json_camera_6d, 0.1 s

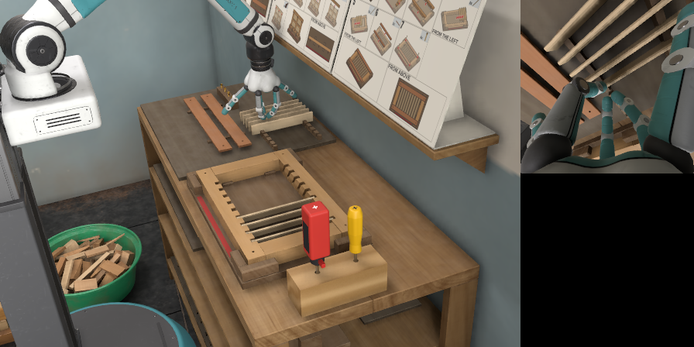R 13 -182 1904, 7 82 57, 35 52 -78, 13, tips 0 -15 146, 113 -37 129, 9 11 146, -8 12 146, -112 -36 129. Base. Camera 882, -8 -86 -50
{"arm": {"position": [0.013, -0.182, 1.904], "rotation": [0.933, -0.254, 0.255, 0.354, 0.516, -0.780], "gripper": 0.013, "thumb": [0.000, -0.015, 0.146], "index": [0.113, -0.037, 0.129], "middle": [0.009, 0.011, 0.146], "ring": [-0.008, 0.012, 0.146], "little": [-0.112, -0.036, 0.129]}, "base": [0.000, 0.000, 0.000]}

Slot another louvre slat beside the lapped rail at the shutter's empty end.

{"arm": {"position": [0.013, -0.179, 1.905], "rotation": [0.932, -0.258, 0.254, 0.355, 0.519, -0.778], "gripper": 0.014, "thumb": [0.000, -0.015, 0.146], "index": [0.113, -0.037, 0.129], "middle": [0.009, 0.012, 0.146], "ring": [-0.008, 0.012, 0.146], "little": [-0.112, -0.036, 0.129]}, "base": [0.000, 0.000, 0.000]}
